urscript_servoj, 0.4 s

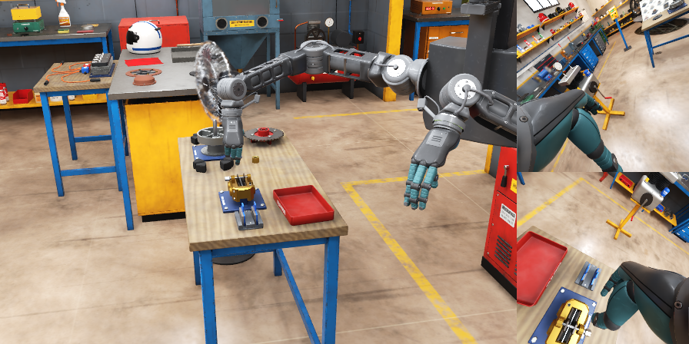R joints 36 96 -46 87 105 -71 -52, 396 -632 200, -29 -29 -91, 69 60 -41, 22, tips 15 21 124, 15 72 126, 6 44 74, -10 40 66. L joints 76 30 -60 102 48 -97 58, 584 86 347, 0 0 -100, -100 0 0, 96, tips 15 12 123, 21 -106 124, 4 -106 125, -13 -107 122. Torso joints 380. Camera 1613 518 850, -69 -60 -39, -65 76 -2
servoj([0.6255, 1.6765, -0.7992, 1.5118, 1.8358, -1.2438, -0.9116]) # right
rq_move(198) # right
set_thumb([0.015, 0.021, 0.124]) # right
set_index([0.015, 0.072, 0.126]) # right
set_middle([0.006, 0.044, 0.074]) # right
set_ring([-0.010, 0.040, 0.066]) # right
servoj([1.3309, 0.5200, -1.0456, 1.7864, 0.8431, -1.6998, 1.0101]) # left
rq_move(0) # left
set_thumb([0.015, 0.012, 0.123]) # left
set_index([0.021, -0.106, 0.124]) # left
set_middle([0.004, -0.106, 0.125]) # left
set_ring([-0.013, -0.107, 0.122]) # left
set_torso([0.380])

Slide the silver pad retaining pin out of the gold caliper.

servoj([0.6141, 1.5166, -0.7787, 1.2510, 1.7197, -1.3478, -1.1734]) # right
rq_move(197) # right
set_thumb([0.015, 0.021, 0.125]) # right
set_middle([0.006, 0.044, 0.075]) # right
set_ring([-0.010, 0.040, 0.067]) # right
